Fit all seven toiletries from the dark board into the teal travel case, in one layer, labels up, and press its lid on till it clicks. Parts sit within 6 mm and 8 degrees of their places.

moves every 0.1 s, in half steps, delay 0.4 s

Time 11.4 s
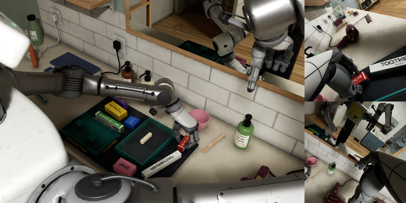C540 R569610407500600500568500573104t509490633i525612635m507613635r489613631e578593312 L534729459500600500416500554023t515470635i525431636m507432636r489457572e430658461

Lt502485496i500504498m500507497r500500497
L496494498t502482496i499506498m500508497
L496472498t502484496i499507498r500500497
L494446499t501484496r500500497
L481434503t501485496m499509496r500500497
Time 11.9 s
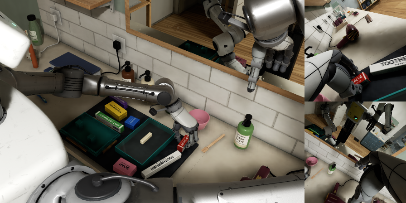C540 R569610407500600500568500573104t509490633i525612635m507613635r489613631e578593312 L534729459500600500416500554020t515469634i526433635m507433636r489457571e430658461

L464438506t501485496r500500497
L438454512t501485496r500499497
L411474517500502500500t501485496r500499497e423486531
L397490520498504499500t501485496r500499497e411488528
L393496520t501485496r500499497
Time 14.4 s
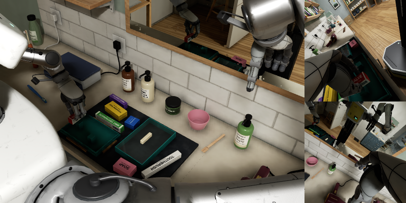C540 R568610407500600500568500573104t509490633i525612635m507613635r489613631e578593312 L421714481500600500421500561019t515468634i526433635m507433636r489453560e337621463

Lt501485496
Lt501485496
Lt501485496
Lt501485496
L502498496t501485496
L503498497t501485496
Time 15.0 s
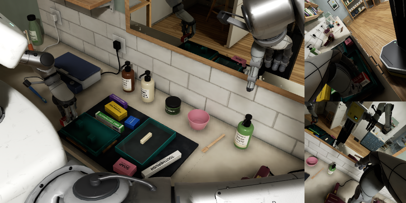C540 R568610407500600500568500573104t509490633i525612635m507613635r489613631e578593312 L416718482501600500422500562019t515468634i526433635m507433636r489453560e335622461

Lt501485496
Lt501485496
Lt501485496
Lt501485496
L502498496500502500500t501485496
L502500496500504500500t501485496
L502502496500506500500t501485496
L501506498t501485496m500508497
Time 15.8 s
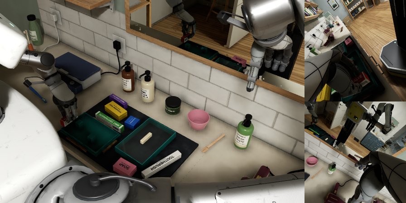C540 R568610407500600500568500573104t509490633i525612635m507613635r489613631e578593312 L417718482500600500422500562019t515468634i526433635m507433636r489453560e335622461

L501510498t501485496
L499512497t501485496
L500510496t501485496
L502508495t501485496
L502510495t501485496
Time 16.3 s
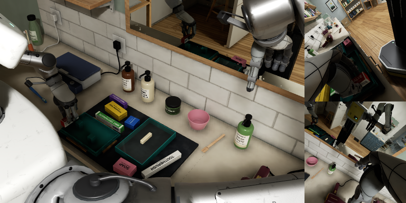C540 R568610407500600500568500573104t509490633i525612635m507613635r489613631e578593312 L417720482500600500424501565019t515468634i526433635m507433636r489453560e336624462

L502516496t501485496
L499520497t501485496
L495522496t501485496
L495516496t501485496
Lt502485496
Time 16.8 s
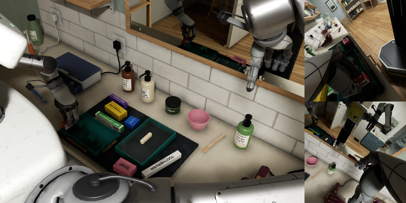C540 R568610407500600500568500573104t509490633i525612635m507613635r489613631e578593312 L417724482500600500424501565019t515468634i526433635m507433636r489453560e337627462

Lt502485496
L500498496t502485496
hold
L499498497t501492498i499504499m499504498
Lt500499500i500500501m500501500
L499500497t500501500i500499500m500499500
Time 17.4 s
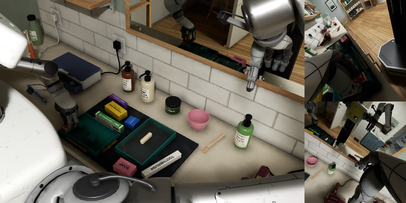C540 R568610407500600500568500573104t509490633i525612635m507613635r489613631e578593312 L417727482500600500424501565019t515468634i526433635m507433636r489453560e338630461

hold
Lt500501499i500499499m500499499
Lt500501500i500498500m500499500
Lt499504500i500495500m500495500
L501496498t499507500i500492500m500491500r500502505
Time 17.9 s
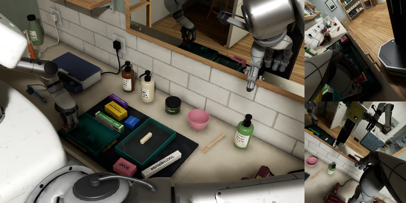C540 R568610407500600500568500573104t509490633i525612635m507613635r489613631e578593312 L417728482500600500424501565022t515470635i526432636m507432636r489453560e338630461

L501480498t499509500i500490500m500489500
L501452498t498510499i500489500m500489499r500501506
L514440484499498502500t498510500i500489500m500489500r500501506e499460508
L536448463t498511500i500489500m500489500r500501505e506468511
L559464447500498500500t498511500i500489500m500489500r500501504e513496510
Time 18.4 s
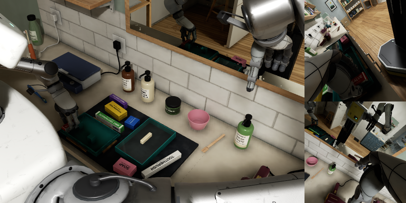C540 R568610407500600500568500573104t509490633i525612635m507613635r489613631e578593312 L417726482500600500424500565037t514477634i526423635m507423636r489455564e337629461

L575482435500496500500t498511500i500489500m500489500r500501502e519518511
L580494428500496500500t498511500i500489500m499489500e527536512
L581498427501496498500t498511500i500489500m499489500
L582498425501496498500i500491500m500491500
L583498423499496497500
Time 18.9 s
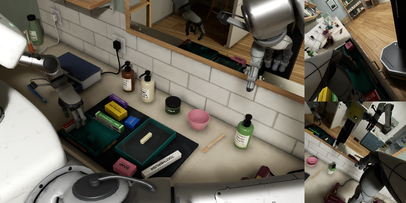C540 R568610407500600500568500573104t509490633i525612635m507613635r489613631e578593312 L428715472499600500422499563071t511493634i526406636m507406636r489456571e339624464

L584498424499496497500
L584500426501496498500
L582500425501496498500
L581500427501494498500
L577502429
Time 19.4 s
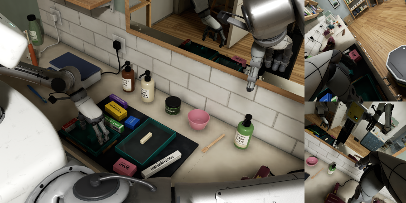C540 R568610407500600500568500573104t509490633i525612635m507613635r489613631e578593312 L451715452499600500420500560094t510504634i526393636m507394636r489457571e350639466

L571506435501496498500
L554518447
L533536466
L515536485
L502518495
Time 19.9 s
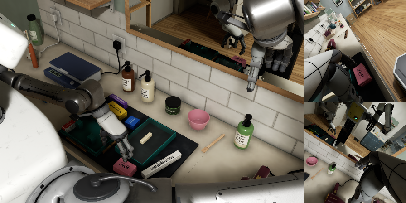C540 R568610407500600500568500573104t509490633i525612635m507613635r489613631e578593312 L473716433499600500417499556094t510504634i526393636m507394636r489457571e368659464

hold
hold
hold
hold
hold
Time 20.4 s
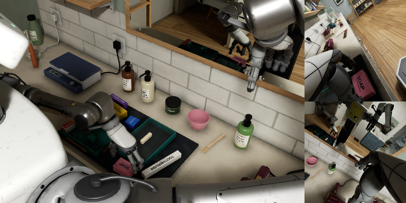C540 R568610407500600500568500573104t509490633i525612635m507613635r489613631e578593312 L478723429500600500417500556094t510504634i526393636m507394636r489457571e373666461

L497500501
hold
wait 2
L499510497t500499500i500503500m500502500
L498520499500498500500t501497500i500504500m500504500
L498524499i500504500
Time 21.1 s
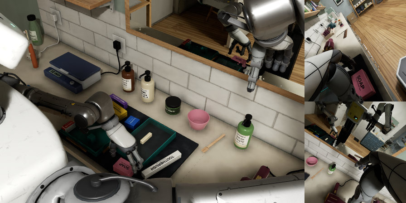C540 R568610407500600500568500573104t509490633i525612635m507613635r489613631e578593312 L478723429500600500417500556094t510504634i526393636m507394636r489457571e373666461

L500522500500500500500t500497500i500504500m500504500
L499514497t500497500i500504500m500504500
L499506497i500504500m500504500
L498504499t500498500i500504500m500504500
Lt500498500i500504500m500505500
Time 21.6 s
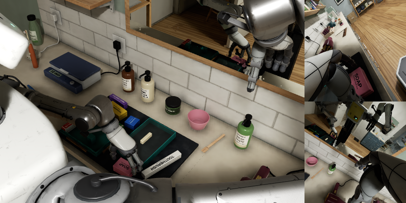C540 R568610407500600500568500573104t509490633i525612635m507613635r489613631e578593312 L478728429500600500417500556087t510501634i526398636m507398636r489457571e373668459

Li500504500m500505500
Lt500498500i500504500m500505500
Lt500498500i500504500m500505500
Li500504500m500505500
Lt500498500i500504500m500501500
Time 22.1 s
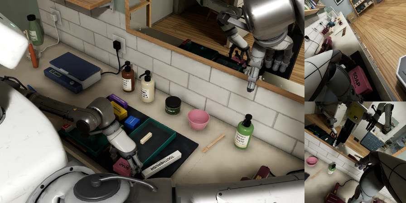C540 R568610407500600500568500573104t509490633i525612635m507613635r489613631e578593312 L478729429500600500417500556077t511497634i526405636m507405636r489457571e373668459

Lt500502500i500504500
Lt500499500i500501500m500502499
L499492497t500493500i500503500m500505499r500500498
L499470497t501485500i499505500m500507499r500500497
L497446501500498500500t500485500m500507499r500500497
L496432505500492500500t500485500i499507500m500508499r500500497
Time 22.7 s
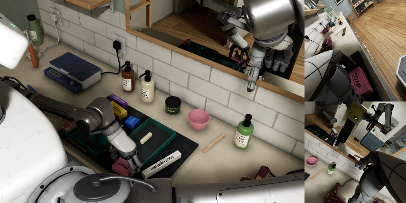C540 R568610407500600500568500573104t509490633i525612635m507613635r489613631e578593312 L478729429500600500417500556073t511498634i526410636m507408636r489457571e373668459

L491434511500486500500t500486500m500509499r500500497
L484454517500476500500t500486500r500500497
L479478523500468500500t500486500i500507499r500499497
L479492528500464500500t500486500r500499497
L478498530500464500500t500485500r500499497
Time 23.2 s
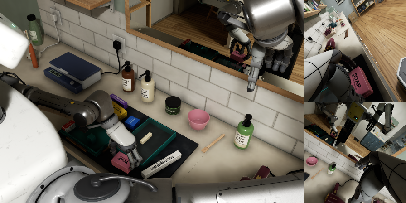C540 R568610407500600500568500573104t509490633i525612635m507613635r489613631e578593312 L478718430500600500415500552069t511495634i525410636m507410635r489457567e371664462

L477498527500464500500t500485500r500499497
L477498527502462501500t500485500
L479500528502462501500t500485500r500499499
L479500528502464501500t500485500r500498499
L477500527502464501500t500485500
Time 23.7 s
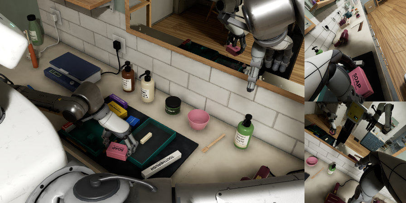C540 R568610407500600500568500573104t509490633i525612635m507613635r489613631e578593312 L472713437500600499403500524069t511496634i526410635m507410635r489455562e360666456

L477500527502464501500t500485500
L479500528503462499500t500485500e487528459
L480498526502462501500t500485500e491530461
L478498525500464500500t500485500
L477500527502464501500t501485500
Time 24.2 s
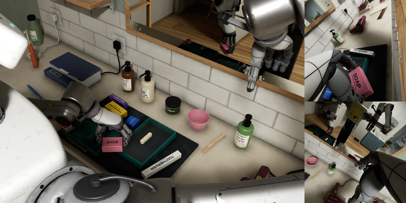C540 R568610407500600500568500573104t509490633i525612635m507613635r489613631e578593312 L466713445499600499401499488069t511496634i526410635m507410635r489453560e353671447

L479500528502462501500t501485500
L479500528502462501500t501485500
L479500528502464501500t501485500
L480500526502464501500t501485500
L480502524502466501500t501485500
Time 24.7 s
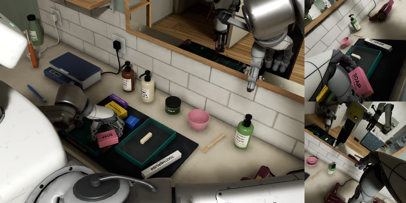C540 R568610407500600500568500573104t509490633i525612635m507613635r489613631e578593312 L461713453500600499411500455069t511496634i526410635m507410635r489453560e351678437

L481506522501470503500t501485500
L486518518501476503500t501485500
L491530509502484501500t501485500
L495522502t501485500
Lt501485500
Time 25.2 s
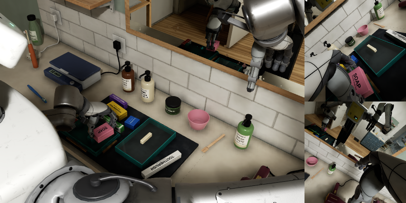C540 R568610407500600500568500573104t509490633i525612635m507613635r489613631e578593312 L455714461500600499431500428069t511496634i526410635m507410635r489453560e352683430

Lt501485500
Lt501485500
L500498500t501485500
L504500502t501485500
L505502502499498497500t501485500
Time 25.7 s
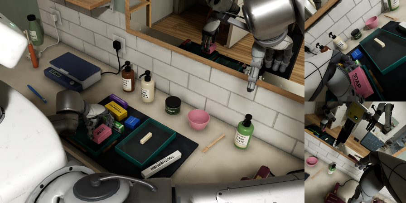C540 R568610407500600500568500573104t509490633i525612635m507613635r489613631e578593312 L454718463500600500438500421069t511496634i526410635m507410635r489453560e353686427

L504506502t501485500
L500508500500500500500t501485500
L498510499t501485500
L496512498t501485500
L496512498t501485500
L496510498t501485500
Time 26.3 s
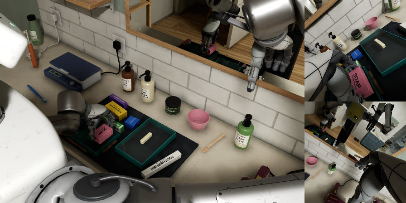C540 R568610407500600500568500573104t509490633i525612635m507613635r489613631e578593312 L455719464501600499439500421069t511496634i526410635m507410635r489453560e354686427

L498514499
L498520499
L498522499
L499520497
L499512497
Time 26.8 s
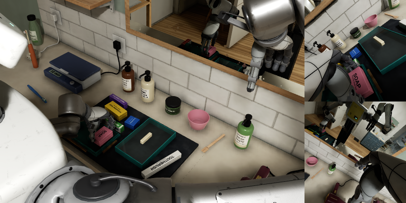C540 R568610407500600500568500573104t509490633i525612635m507613635r489613631e578593312 L454723464500600500438500421069t511496634i526410635m507410635r489453560e353687425

hold
hold
hold
L499500497t501493500i500503500m499504499
Lt500499500i500500501m500501500
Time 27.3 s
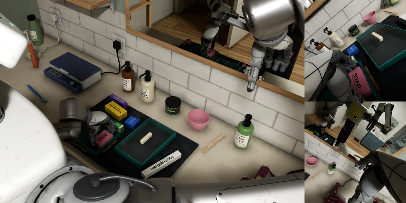C540 R568610407500600500568500573104t509490633i525612635m507613635r489613631e578593312 L455728464500600500438500421069t511496634i526410635m507410635r489453560e353688423

Lt500501500i500499500m500499500
hold
Lt500501500i500499499m500499500
Li500499500m500499500
Lt499505500i500495500m500494500
L498492499i500492500m500492500r500502505
L498470499t500503500i500492500m500492500e503492519
L504450502m500496500r500501506e508488530
L519446515500498500500t500498500r500501506
L536450532500496500500t500498500r500501505
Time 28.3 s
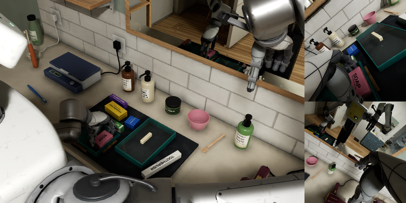C540 R568610407500600500568500573104t509490633i525612635m507613635r489613631e578593312 L455728464500600500438500421082t510502634i526404635m507404636r489453561e353688423

L556468547499494502500t500497500r500502504
L569486557499494502500r500501502
L573496561500494500500t500498500
L572500560503494499500
L565506555503494499500
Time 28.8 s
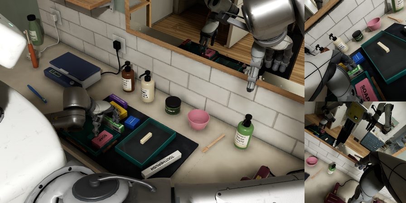C540 R568610407500600500568500573104t509490633i525612635m507613635r489613631e578593312 L462716470500600499441499419084t510500634i526399635m507400636r489456570e362686433

L558512548501494498500e565494527
L536526532
L518538514503498499500
L505528504
hold
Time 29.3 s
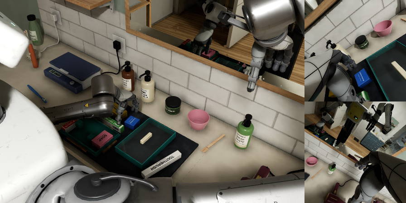C540 R569610407500600500568500573104t509490633i525612635m507613635r489613631e578593312 L481718486499600499446499416083t511498634i526399635m507400636r489457571e383686442

hold
hold
L498500499i500502500m500502500
L500502500t501496500i500505500m500505500
L500510500i500505500
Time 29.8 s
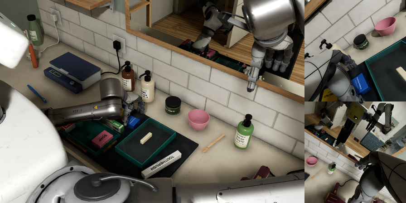C540 R568610407500600500568500573104t509490633i525612635m507613635r489613631e578593312 L484723488500600500446500416083t511498634i526399635m507400636r489457571e386687442

L498518499501498498500i500505500m500505500
L496524498t501496500i500505500m500505500
L498522499500500500500t501496500i500505500m500505500
L498516499t501496500i500505500m500505500
L498508499t501496500i500505500m500505500
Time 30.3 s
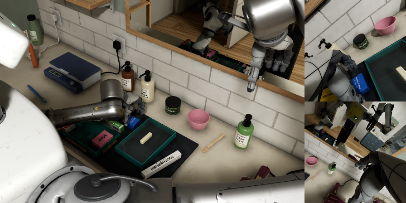C540 R569610407500600500568500573104t509490633i525612635m507613635r489613631e578593312 L484726489500600500447500415074t511495634i526405635m507405636r489457571e386687441

Lt501496500i500505500m500505500
Lt501496500i500505500m500505500
Lt501495500i500505500m500505500
L498498499t501496500i500505500m500506500
Lt501496500i500505500m500506500
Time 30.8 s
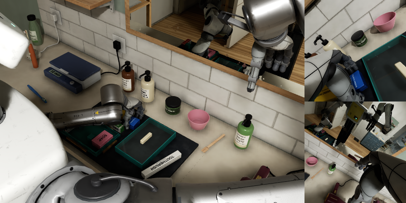C540 R569610407500600500568500573104t509490633i525612635m507613635r489613631e578593312 L484730488500600500447500415060t512489634i526413635m507413636r489457571e386688439

Lt501496500i500505500m500506500
Lt501496500i500505500m500506500
Lt500501500i500505500m500500499
Lt500496500i499501500m500502499
L498494499t501489499i499502499m499504498r500500498
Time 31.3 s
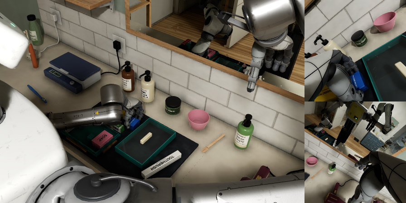C540 R568610407500600500568500573104t509490633i525612635m507613635r489613631e578593312 L484730489500600500447500415047t513484634i526420635m507421636r489457571e386688439

L498470499t501483498i499504499m499507498r500500497
L496444498t501484498i499506499m499508498r500500497
L489432500500508500500t501485498i499508499m500509498r500500497e491476529
L480434500500516500500t501485498r500500497e476470535
L469454501500526500500t501485498r500500497
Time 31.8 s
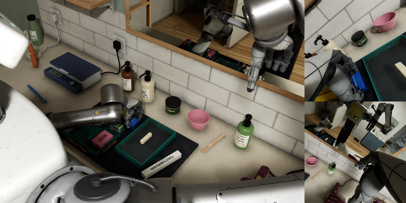C540 R568610407500600500568500573104t509490633i525612635m507613635r489613631e578593312 L484727489500600500447500415045t513482634i525421635m507422635r489457569e386688440

L460478502498534499500t501485498r500499497
L455492502498538499500t501485498r500499497
L455496504500538500500t500484498r500499497
L455498504500538500500t500484498i500507499r500499497
L455498502498538499500t500484498
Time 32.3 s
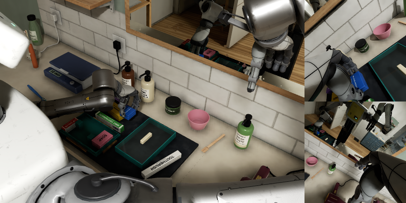C540 R568610407500600500568500573104t509490633i525612635m507613635r489613631e578593312 L478714489500600500432500426044t513482634i525422635m507422635r489456565e376681447

L453500501498538499500t500484498r500499499
L455498502498538499500t500484497r500498499
L455498502498538499500t500484497
L455500502498538499500t500484497
L453500501500538500500t500485497
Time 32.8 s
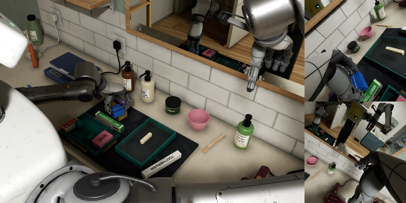C540 R568610407500600500568500573104t509490633i525612635m507613635r489613631e578593312 L466714490500600500411500455044t513482634i526422636m507422635r489455561e359669452

L455498502500538500500t500485498
L455498502498538499500t500485498
L455498502498538499500t500485498
L455498502498538499500t500484498
L455498502498538499500t500484498
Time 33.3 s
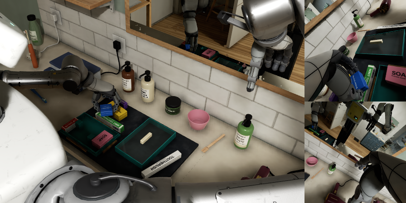C540 R568610407500600500568500573104t509490633i525612635m507613635r489613631e578593312 L454714490500600501401500489044t513482634i526422636m507422635r489453560e348653458

L455498502500538500500t500484498
L455498502499538502500t500484498
L455498502499538502500t500484498
L457498503498538499500t500484498
L460500502498536499500t500484497
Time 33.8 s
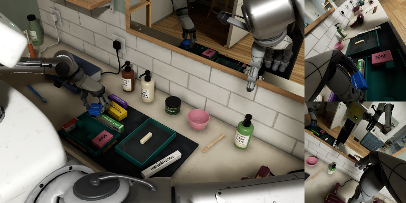C540 R568610407500600500568500573104t509490633i525612635m507613635r489613631e578593312 L442714491501600501403501525044t513482634i526422636m507422635r489453560e343640461

L462504501499532502500t500484497
L471518500499524502500t500484497
L481530498499516502500t499485498
L492522499t499485498
Lt499484498
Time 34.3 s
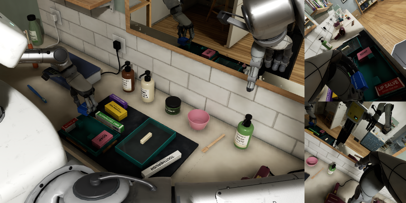C540 R568610407500600500568500573104t509490633i525612635m507613635r489613631e578593312 L431714492501600500417501556044t513482634i526422636m507422635r489453560e343637462

L499498497t499484498
Lt499484498
Lt499484497
Lt499484497
Lt499484497
Lt499484498
